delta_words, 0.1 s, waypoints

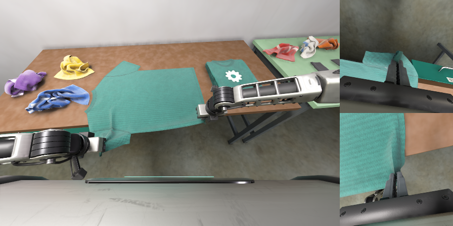R 168 486 278, -2 98 22, 100 0 9, 5. L -282 468 128, -3 97 23, -100 0 -10, 3. Base. Head 0 58. Camera 1339, 0 85 53, 100 0 0

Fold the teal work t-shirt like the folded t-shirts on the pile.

R down 1 near 1 open 1 L down 1 near 1 close 3 E500500
